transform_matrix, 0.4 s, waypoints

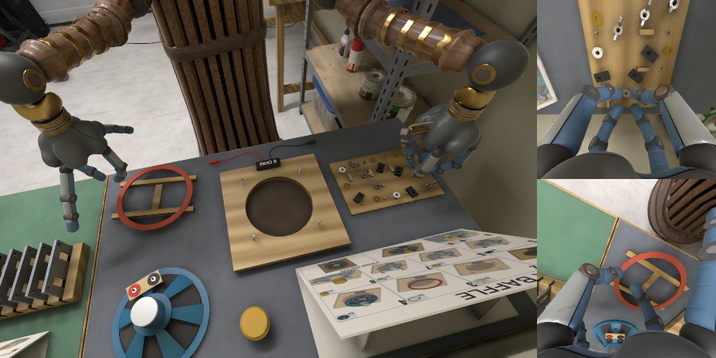R 350 -425 94, 0 0 -100, 50 86 0, 24, tips 0 -22 179, 146 0 158, 0 22 178, -146 0 158. L 626 337 58, -1 0 -100, -82 -57 1, 25, tips 0 22 179, 23 0 179, 0 -22 179, -23 -1 179. Base. Camera 860 -173 621, -53 18 -83, 39 92 -4
right matrix: -0.864 0.503 -0.005 0.350 0.503 0.864 -0.002 -0.425 0.003 -0.004 -1.000 0.094; gripper: 0.024; thumb: 0.000 -0.022 0.179; index: 0.146 0.000 0.158; middle: 0.000 0.022 0.178; ring: -0.146 0.000 0.158
left matrix: 0.573 -0.820 -0.005 0.626 -0.820 -0.573 -0.004 0.337 0.000 0.006 -1.000 0.058; gripper: 0.025; thumb: 0.000 0.022 0.179; index: 0.023 0.000 0.179; middle: 0.000 -0.022 0.179; ring: -0.023 -0.001 0.179
base: 0.000 0.000 0.000

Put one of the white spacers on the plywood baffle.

right middle: 0.000 0.022 0.179
left matrix: 0.572 -0.820 -0.001 0.626 -0.820 -0.572 -0.003 0.337 0.002 0.003 -1.000 0.026; thumb: 0.000 0.023 0.179; ring: -0.023 -0.001 0.180
